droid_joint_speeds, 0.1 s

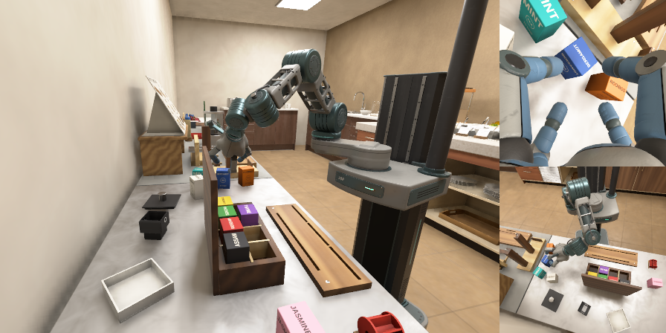R joints 68 -83 45 90 69 49 156, 480 -296 138, -20 -68 -71, -97 26 2, 68, tips 0 -44 157, 44 0 157, 0 43 158, -43 0 157. Torso joints 573. Camera 870 507 376, -49 -82 -28, -86 51 2

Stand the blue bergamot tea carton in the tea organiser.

[-0.39, 0.93, 0.37, -0.50, 0.37, 0.07, -0.19, 0.58, 0.000, 0.000, 0.000, 0.000, 0.000, 0.000, 0.000, 0.000, 0.000, 0.000, 0.000, 0.000, 0.000]
